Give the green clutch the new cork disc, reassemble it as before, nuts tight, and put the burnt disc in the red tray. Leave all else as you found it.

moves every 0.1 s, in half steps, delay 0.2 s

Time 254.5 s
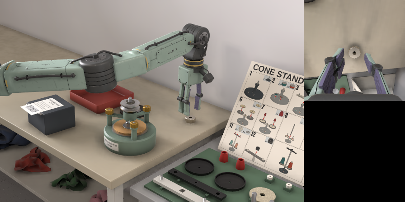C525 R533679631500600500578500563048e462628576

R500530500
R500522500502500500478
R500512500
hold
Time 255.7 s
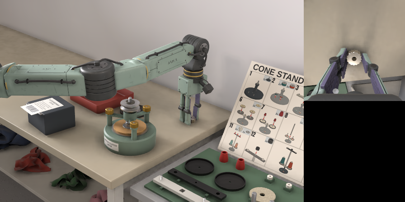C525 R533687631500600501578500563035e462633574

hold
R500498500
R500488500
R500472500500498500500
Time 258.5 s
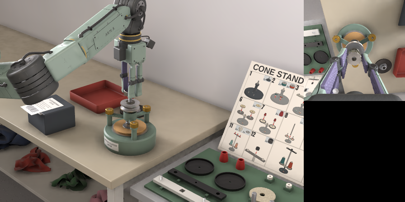C525 R483646591500600500436500577034e429613525

R500506502500490500500
R502510502500480500500
R502514502
R500514500500496500500
R498514500
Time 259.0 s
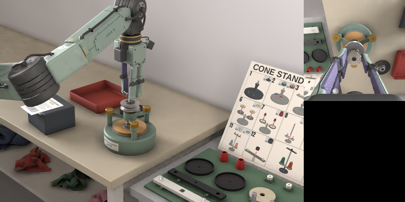C525 R484648592500600500431500572034e430615525

R500514500
hold
R500502500
hold
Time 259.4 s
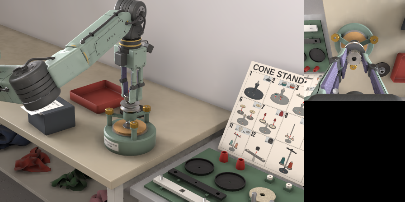C525 R483651592500600500429500571034e430617524

hold
R500502500500538500500e492484499
R500502500500578500500e486470500
R500502498500600500500e482464500
R500502498500610500500e482462502
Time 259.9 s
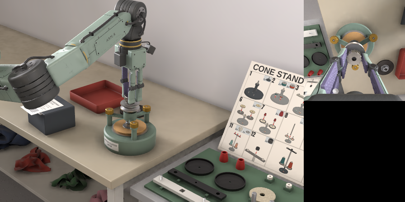C525 R483651592500600500444500583034e430616524

R500502498500614500500e480460503
R500502498500618500500
R500502498500616500500e494488501
R498502498500614500500
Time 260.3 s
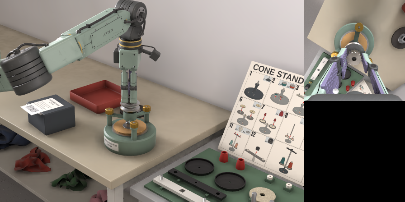C525 R484651592500600500522500598034e426607525

R498502498500616500500e500502498
R498502498500616500500e504512498
R498502500500618500500
R498502500500618500500e500504498
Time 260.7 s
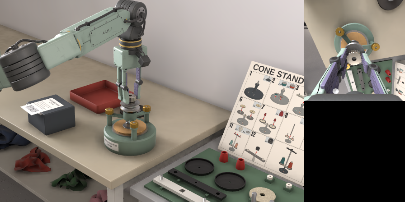C525 R484651592500600500587500549034e425605525

R498502500502614500500
R500502500502616500500e500504498
R500502500500616500500e500500500
R500502500500616500500e504510498
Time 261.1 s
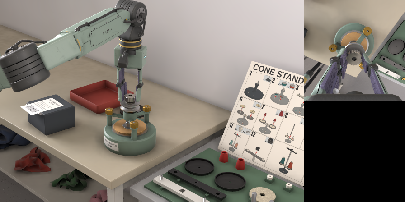C525 R484651592500600500597500475034e425605525

R500502500500616500500
R500502500500616500500e502502500
R500502500500618500500
R500502500500616500500e502504500
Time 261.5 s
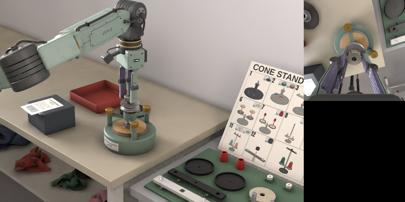C525 R483651591500600500545500411034e425605525

R500502500500616500500
R502502500500614500500e504508499
R502502500500618500500
R502502500500614500500e502506498
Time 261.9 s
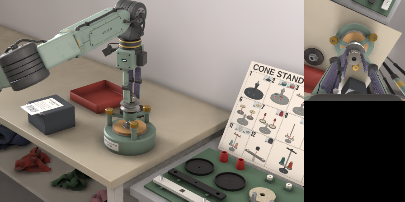C525 R483651592500600500452500412034e424605525

R502502500500616500500
R502502498500614500500e502506498
R502502498500598500500
R502502498500576500500e500502500
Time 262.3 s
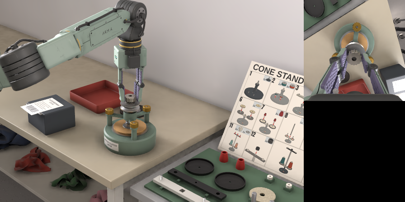C525 R483651592500600500405500468034e424605525

R500502498500542500500
R500502498500516500500
hold
hold
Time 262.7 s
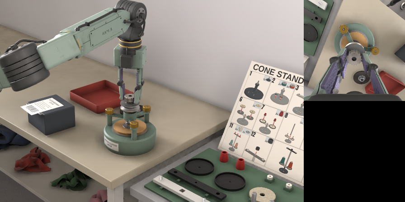C525 R483651592500600500403500524034e424605525

R502502498500462500512
R502502498500424500500
R502502498500402500500
R500500500500392500500e518534500
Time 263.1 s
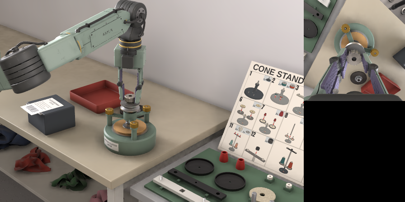C525 R483651592500600500400500506037e425606524

R500500500500388498500e502504500
R500500500500390498500e500500500
R498498500498388500500e498492502
R500500502498388500500e502500502
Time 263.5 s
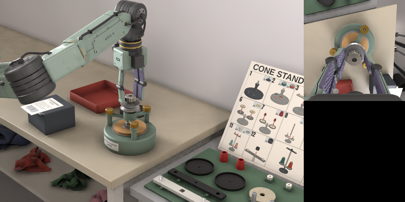C525 R484651591500600500425501434047e428613524

R500500500500388500500e500500500
R500500500500386500500e502504500
R500498500500388500500e498496500
R500498500500388500500e500498500
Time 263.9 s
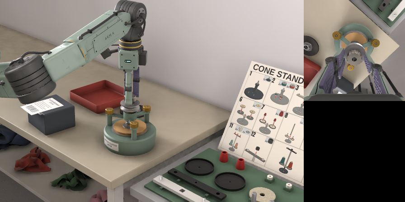C525 R483651592500600500499500400047e428612524

R500500500500390500500e498496500
R500500500500388500500e500500500
R500500500500388500500e502506500
R500500500500388500500e500498500
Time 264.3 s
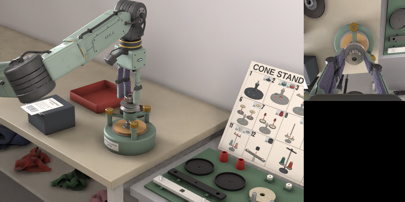C525 R483651592500600500573500432047e428612524

R500500500500388500500e500500500
R500498500500388500500e498494500
R500500500500388500500e502506500
R500500500500388498500e498498500
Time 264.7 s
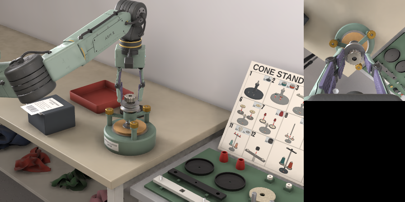C525 R483651592500600500600500508047e428612524

R500500500500390500500e500504498
R500498500500390500500e498494500
R500500500500388500500e502502500
R500500500500390500500e500500500
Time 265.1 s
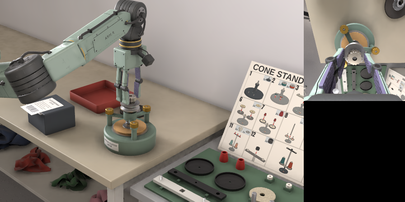C525 R483651591500600500569500572047e428612524

R500500500500408500500e498496500
R500500500500434500480
R500500500500496500500e496492501
R500500500500558500500e488474502
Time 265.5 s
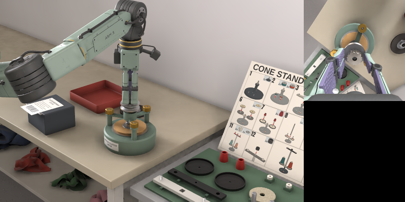C525 R483651591500600500493500600046e428612524

R500498500500594500500e482462502
R500498498500608500500
R500498498500614500500e492486501
R500498498500614500500
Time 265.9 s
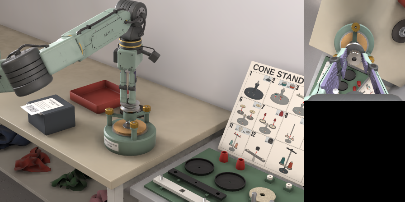C525 R483651592500600500535500594035e426608524

R500498498500612500500e498498500
R500498498500612500500
R500498498500610500500e502502500
R500498498498612500490e502504500
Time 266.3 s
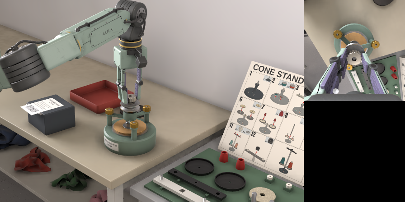C525 R484651592500600501593500537034e425606525

R500498498500614500500e504508499
R500498498500614500500
R500498498500612500500e502502500
R500498498500614500500
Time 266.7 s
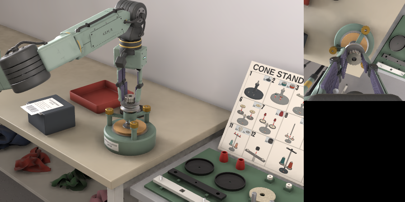C525 R484651592500600500590500456034e425606525

R500498500500612500500e502502500
R500498500500610500500
R500498500500612500500e502504500
R500498500500612500500
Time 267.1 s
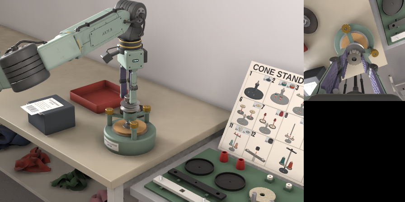C525 R484651592500600500528500404034e425606525

R500498500500612500500e502504500
R500498500500612500500
R500498500500612500500e502502500
R500498500500612500500e500500500
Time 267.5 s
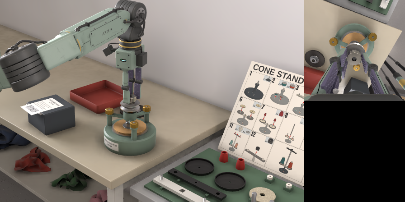C525 R483651592500600500448500414034e425605525

R500498500500612500500e502504500
R500498500500610500500
R500498500500592500500e502506498
R500498500500572500500
